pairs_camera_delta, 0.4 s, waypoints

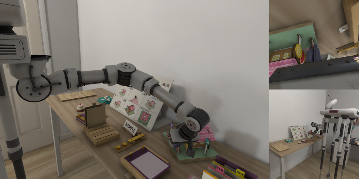R 189 253 728, -13 65 74, -98 2 -19, 2. Base. Camera 1301, 4 -96 -29

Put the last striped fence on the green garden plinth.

position x=+0 y=+2 z=+1 rotation rx=-0.5 ry=+0.5 rz=-0.1 grip=+13 | base forward=+0 left=+0 turn_left=+0.0
